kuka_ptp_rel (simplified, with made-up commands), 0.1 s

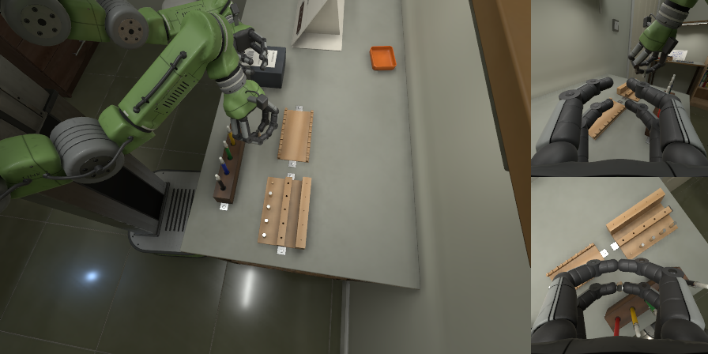R joints -42 0 49 63 103 131 -67, 512 27 173, 39 -29 -87, -62 -79 -1, 0, tips 18 -8 130, 18 5 130, -18 12 130, -18 -12 130. L joints 45 -15 57 33 135 -132 34, 477 252 189, 49 -87 0, -87 -49 0, 18, tips 18 17 147, 18 -17 147, -18 -17 147, -18 17 146. Torso joints 778. Base. Camera 561 -295 716, -7 37 -93, 100 6 -5

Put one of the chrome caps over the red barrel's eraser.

R: PTP_REL {A1 -2.70, A2 0.36, A3 1.02, A4 -1.23, A5 -2.23, A6 2.59, A7 0.34}
L: GRIP(17.2)
